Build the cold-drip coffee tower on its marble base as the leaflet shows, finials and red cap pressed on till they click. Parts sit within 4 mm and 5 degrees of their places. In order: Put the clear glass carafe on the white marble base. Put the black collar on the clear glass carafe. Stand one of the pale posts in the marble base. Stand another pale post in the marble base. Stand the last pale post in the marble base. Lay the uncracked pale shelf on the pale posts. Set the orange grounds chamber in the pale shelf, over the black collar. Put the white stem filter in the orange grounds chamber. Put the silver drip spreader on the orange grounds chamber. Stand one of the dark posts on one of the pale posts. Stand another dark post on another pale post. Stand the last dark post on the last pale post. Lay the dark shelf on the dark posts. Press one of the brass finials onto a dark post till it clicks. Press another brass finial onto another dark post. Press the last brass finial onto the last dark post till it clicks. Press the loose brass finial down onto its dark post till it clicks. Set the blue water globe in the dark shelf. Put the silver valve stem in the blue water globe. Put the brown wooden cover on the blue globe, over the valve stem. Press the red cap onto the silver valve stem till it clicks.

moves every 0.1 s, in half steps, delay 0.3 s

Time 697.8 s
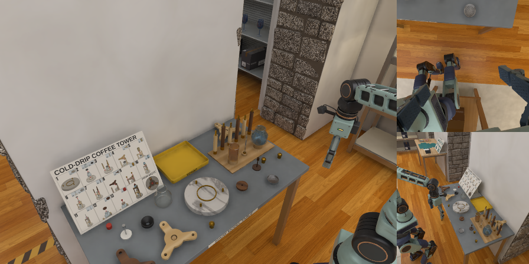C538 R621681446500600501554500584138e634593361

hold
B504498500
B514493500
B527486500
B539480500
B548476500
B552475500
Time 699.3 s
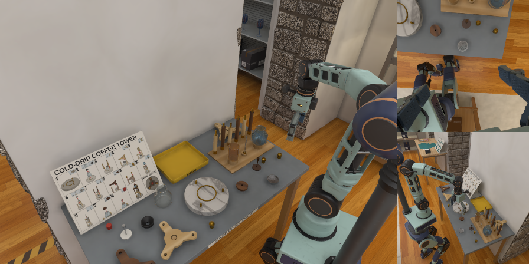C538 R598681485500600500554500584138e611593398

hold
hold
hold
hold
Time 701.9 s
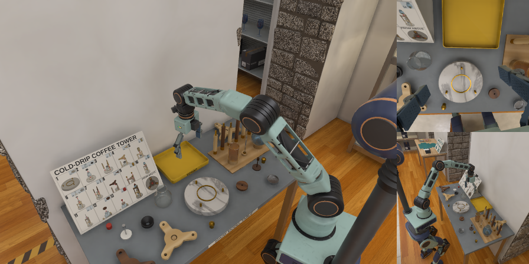C538 R483708486503600506557494582138e540618420

R443550443496500505500e472532484
R463536459497500503500
R478522474
R490510487
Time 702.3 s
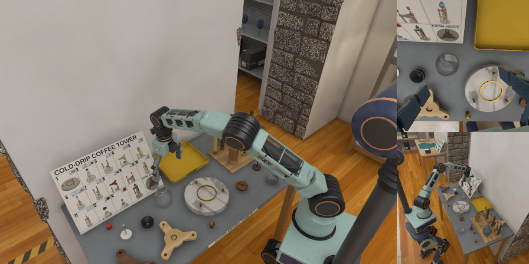C538 R462724470502600502556498583138e528630417

R497502497499500502500
R500500500
hold
hold
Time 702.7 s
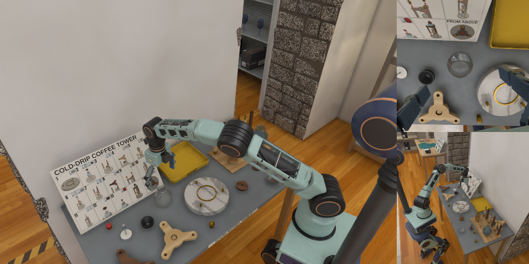C538 R457730463501600501556499583138e525634415

hold
R498506499500500500485
R497512497500500500463
R496516499
R496518499500500500460
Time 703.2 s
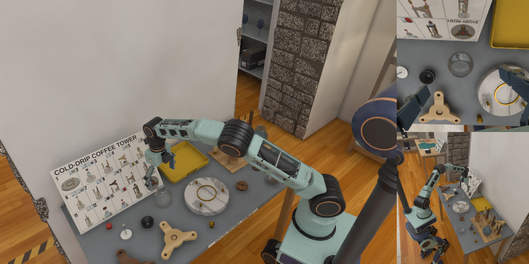C538 R457730463500600500556500583138e525634415

R497518500500500500461
R496518499500500500471
R496526499
R497538497
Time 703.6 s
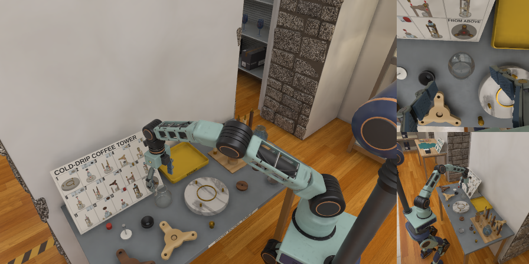C538 R456733463500600500556500583105e524636415

R498544499
R500538500
R501522498
R500508500
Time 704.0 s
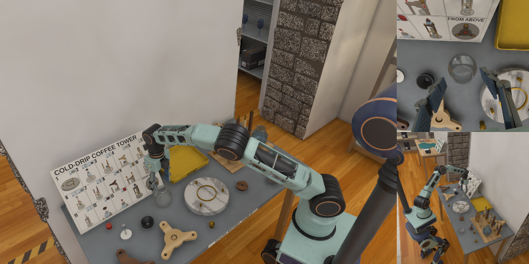C538 R455739463501600500556500583076e522639416

hold
R500500500500498500463
hold
hold
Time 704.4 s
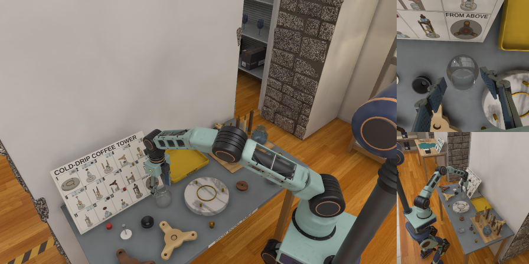C538 R455744463500600500556500583076e521641416

hold
hold
hold
hold
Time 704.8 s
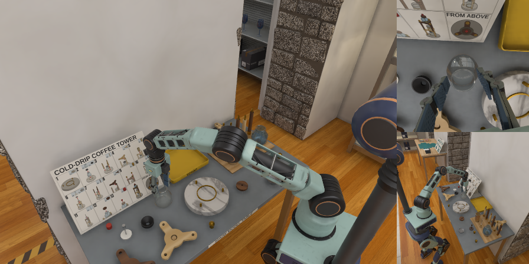C538 R455744463500600500556500583056e521641416

hold
R504478501
R512454502
R540440505499502502500
R573444509500504500500
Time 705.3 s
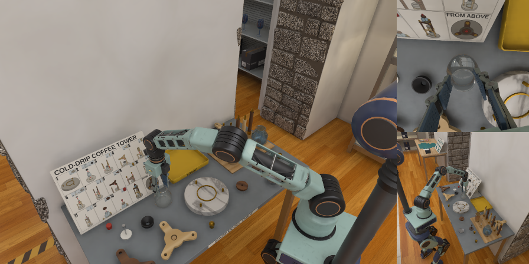C538 R455744463500600500556500583049e521641416

R595454514500504500500e552424481
R602466514
R605476514500502497500
R607480515500504497500
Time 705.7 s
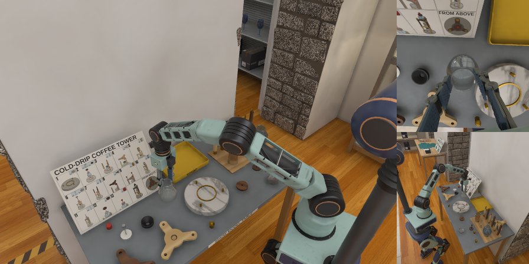C538 R464734464499600500557500582049e528629414

R608492517
R601504516498502499500
R584508512
R565506507500502497500
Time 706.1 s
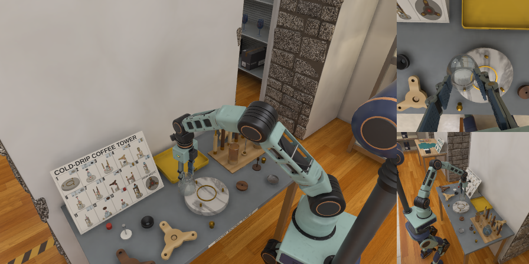C538 R487728467499600500559500581049e541615412

R534504502
hold
hold
R498498499
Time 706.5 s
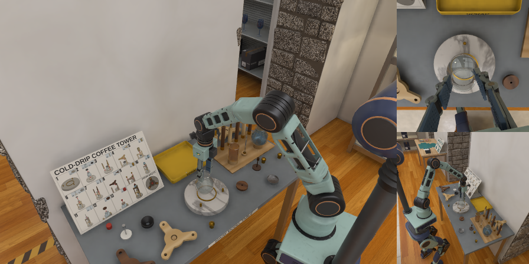C538 R505729470499600500560500580049e550609413

R500500497
R500510497
R497520495
R495524496
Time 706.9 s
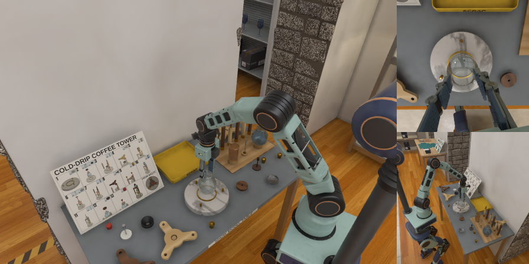C538 R506729470500600500560500580049e550608413

R497522497
R500520500
R500516500
R501512498
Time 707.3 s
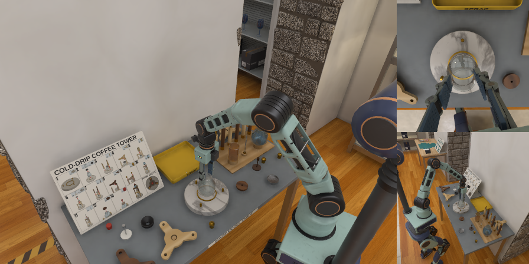C538 R506733469500600500560500580049e548610414

R501510498
R501508498
R500508500
hold
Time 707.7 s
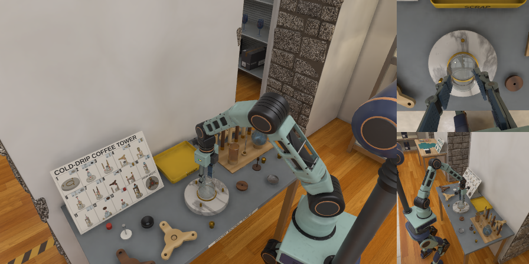C538 R506737469500600500560500580049e546611415

hold
R500510500500500500513
hold
hold
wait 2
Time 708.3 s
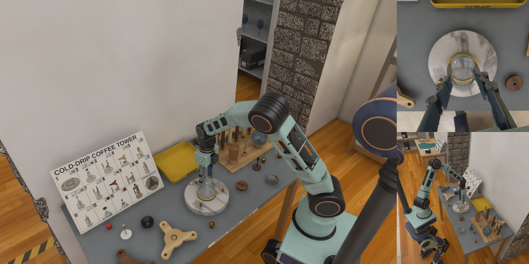C538 R506737469500600500560500580050e546611415

hold
R497468497
R488440495500500500506e521482478
R456446482e502496473
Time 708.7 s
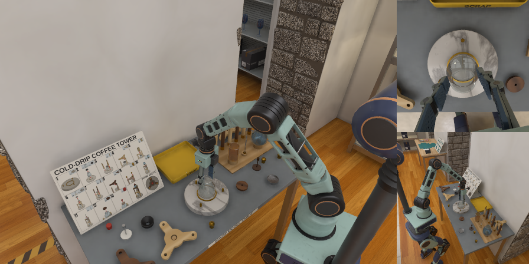C538 R506738469500600500560500580062e546612415

R421472466500498500510
R402494455500496497500
R403510454500496500506
R403522451
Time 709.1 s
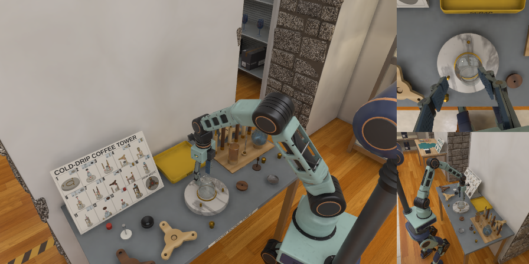C538 R499728466499600500560500580070e548610412

R409528453500498500506
R409536450500496500500
R410544452500496503506
R415546453
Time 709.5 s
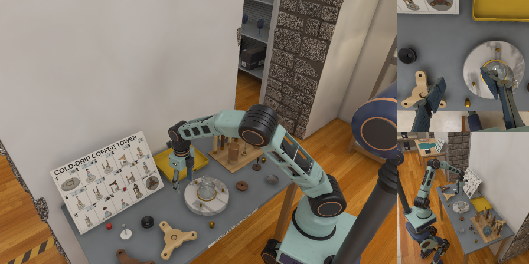C538 R478731456500600500558500581080e539617408

R415546453500498503500
R416548454500496500500e452572486
R419546457e455578486
R431540464500498503500
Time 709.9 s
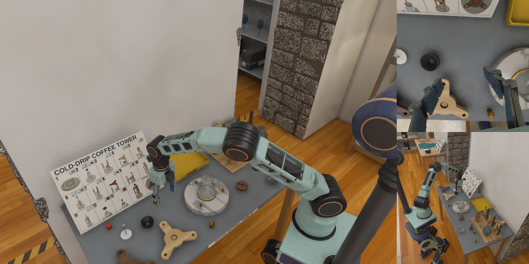C538 R459740445501600500556500583089e527629405

R451530475
R473516488
hold
hold
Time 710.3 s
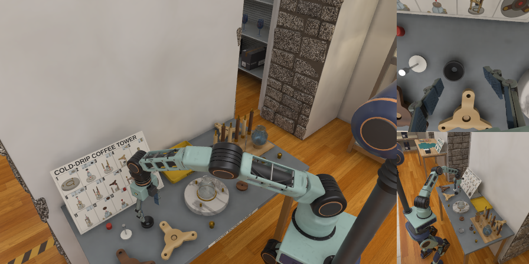C538 R443749436501600500554499584089e517645403

hold
R498512493500500500490
R496526486500500500489
R497538487
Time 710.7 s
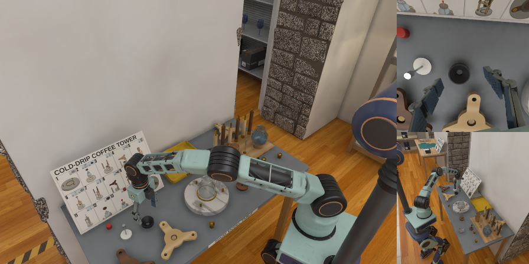C538 R441750435500600500554500584089e516649403

R499540492
R501536496
R498528499
R500518500
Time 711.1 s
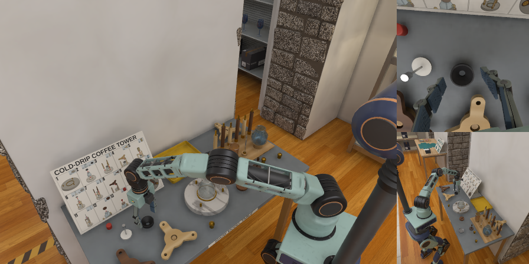C538 R441756433500600500554500584078e515651402

hold
hold
R500498500500498500467
hold
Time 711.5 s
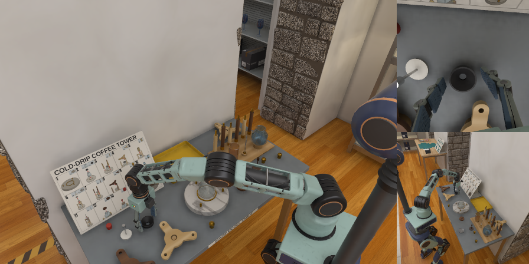C538 R440762433500600500554500584078e514655403

hold
hold
hold
hold
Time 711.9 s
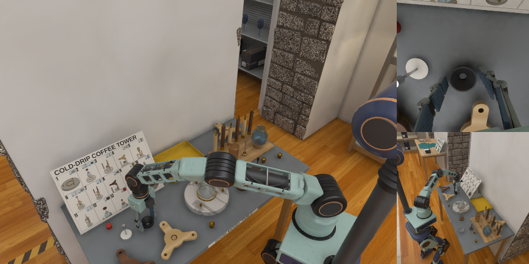C538 R440762433500600500554500584063e514654403

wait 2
R503480503
R509460505
R527442517500502500500
R550442531
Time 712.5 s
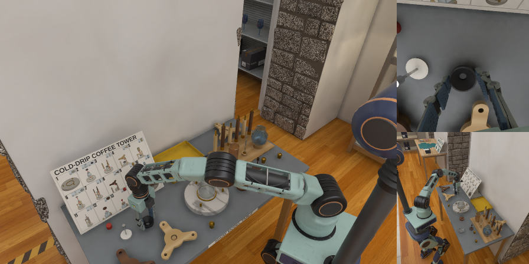C538 R440761433500600500554500584053e514654403

R568442540500502500500
R575450544498502499500
R577454548500502497500
R579456549500504497500
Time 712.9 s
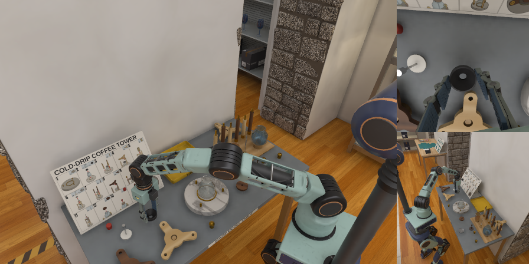C538 R446751437500600500554500584053e518643403

R578456546e540446507
R579454549e543450507
R576454547500502497500
R576454547
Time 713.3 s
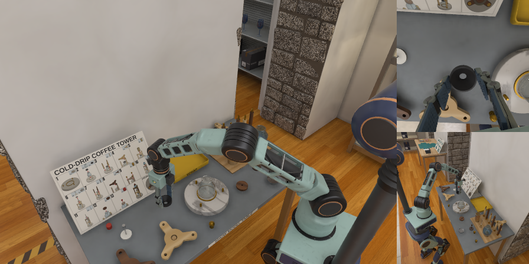C538 R463740447499600500556500583053e528628405

R581458546501502498500
R584466543
R586478540498502499500
R585486539498504499500
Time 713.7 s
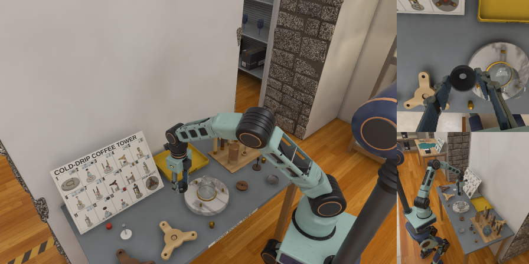C538 R480730457500600500557500582053e538617408

R571494530
R552498519
R529500509
R510500503
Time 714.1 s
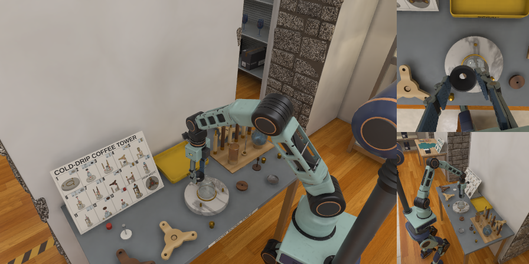C538 R498725466499600500559501581053e549609411

hold
hold
R498510499
R500520500502500501500
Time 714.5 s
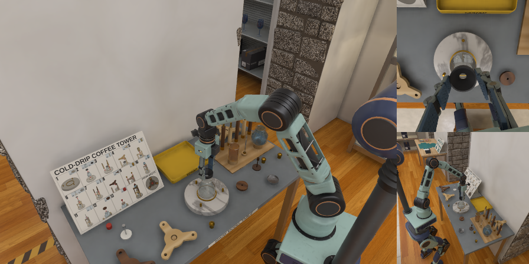C538 R506725469500600500559500581053e553607412

R500522500510500513500
R501516498518500525500
R505512494521500528500
R505510494518500525500
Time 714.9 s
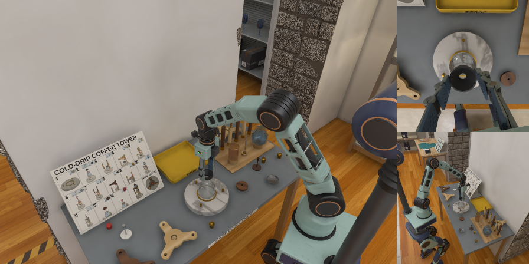C538 R506727469500600500559500581053e552607412

R504508498511500515500
R504506501
R503506497
R503504497
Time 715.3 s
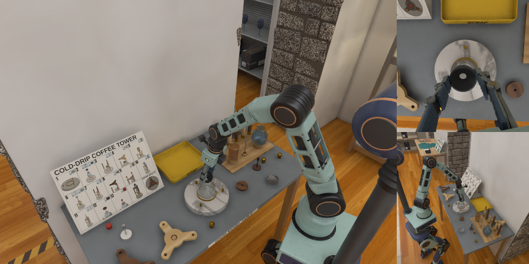C538 R506730468481597514559500581053e561602410

hold
R501500498497500497500
R499502502490500490500
R493504505484500479500e447528505
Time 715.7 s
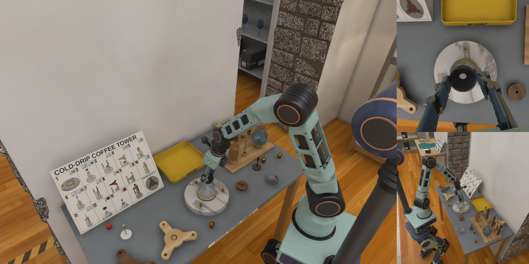C538 R507731468479597516559500581053e562601410

R492508506480500471500
R492510506482500472500
R496508505489500485500
R499506502
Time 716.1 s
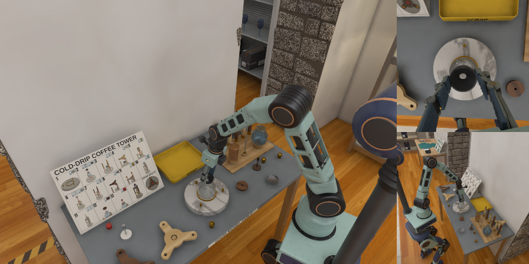C538 R507732468487599509559501581053e557604411

hold
R500506500500500500500
hold
hold
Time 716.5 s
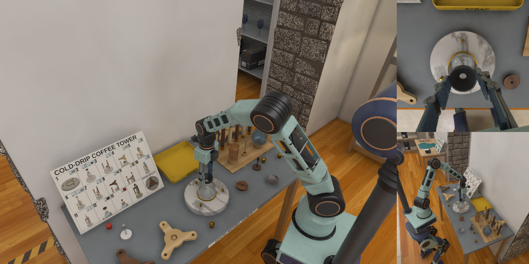C538 R506733469500600500559500581053e548610413

R500506500500500500514
hold
hold
hold
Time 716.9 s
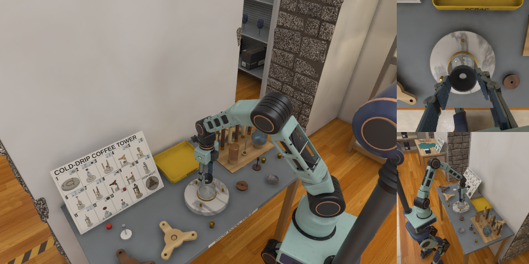C538 R506733469500600500559500581053e548610413

hold
hold
R503470505
R509442515502502501500
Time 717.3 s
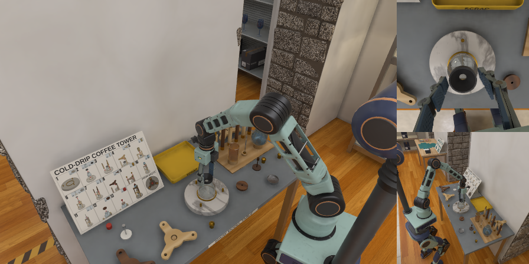C538 R506734469500600500559500581068e547610413

R524444543502514504497
R538464570502526504495
R548476589503532503500
R551482592505532504497
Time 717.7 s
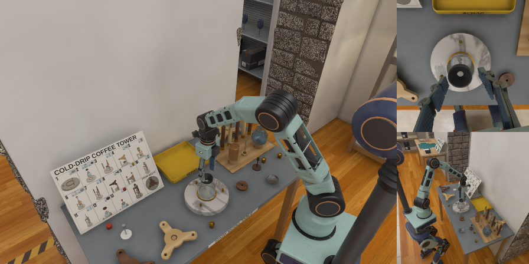C538 R507726471499600501561500579068e551608413

R553482596505532504500
R553482596505532504497e496512533
R552482595507532504500
R551482592509532502497
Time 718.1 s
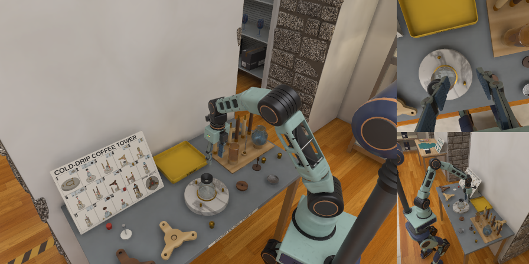C538 R518720490497600504578500563060e554607419

R553480596509536502500
R553482596507536504500
R552480595506532502500
R553480596507528501497
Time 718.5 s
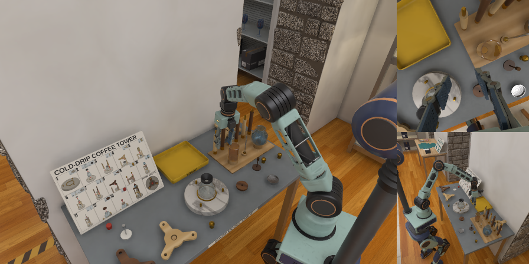C538 R529716511496600509591500542054e553610427

R552480597507528501500
R552480597507528501500e498538558
R552480597507530501500e500542560
R549482595507532501496
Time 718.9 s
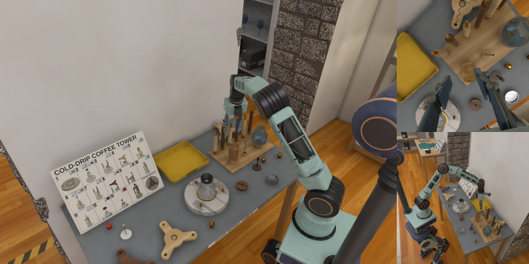C538 R540712532497599514598500520052e553615438

R552486597508534499500
R549496595508534499500
R544508594508532499500
R544516591508528499500
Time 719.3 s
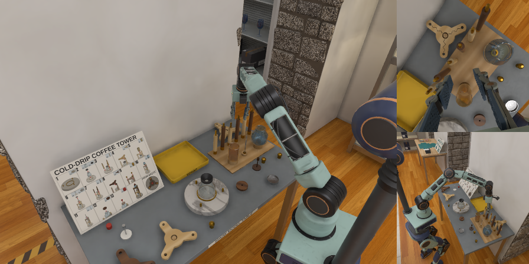C538 R552708553501598518600500496048e554625452

R536524576508522499500
R524524553506516499500
R510514529
R502504510503502500500
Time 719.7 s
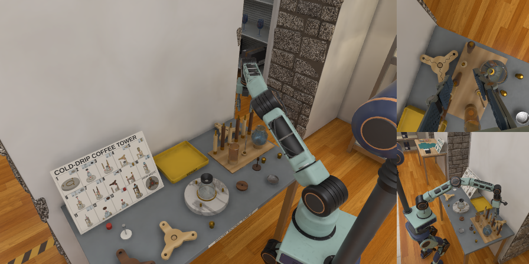C538 R562710573507597521596499473047e560639468

hold
hold
R498520499502500501488
R498538499
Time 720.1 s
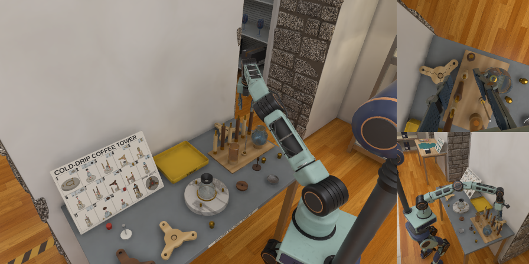C538 R564712578508597523595500468047e564647474

R498552499500500500500
R500554500
R500556497
R500554500e486522501
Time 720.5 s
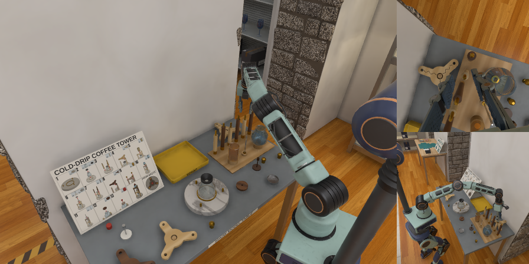C538 R564718578508597524595500468036e562646473

R500556500
R500554500
R498546499
R500536500
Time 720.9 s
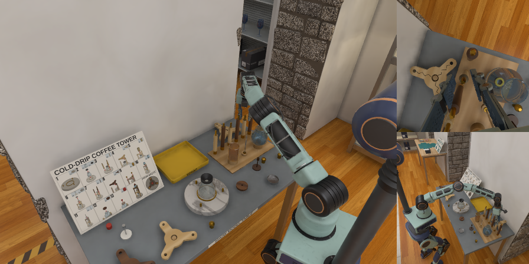C538 R564730577508597523595500468035e560650474

R500520500
hold
hold
R500500500500500500475
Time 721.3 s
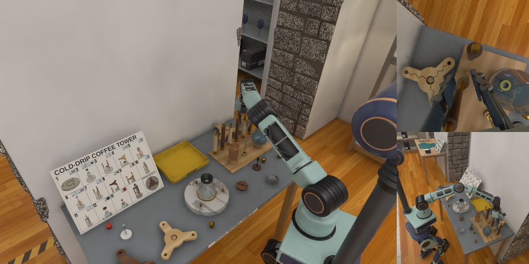C538 R563739577508597523595500468035e559654475

hold
hold
hold
hold
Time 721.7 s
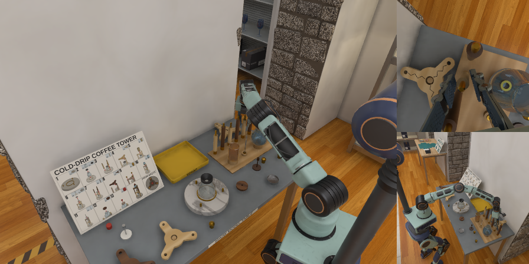C538 R563739577508597524595500468029e558654475

hold
R500478500500498500500
R500454500
R501426498500496500500
R503408497500494500500
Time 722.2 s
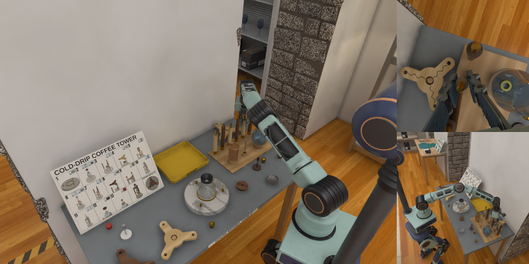C538 R563739577508597523595500468020e558654475

R506400487500492500500
R509404474500488500500
R503426446498486499500e485428446
R494454422498484499500e473422429
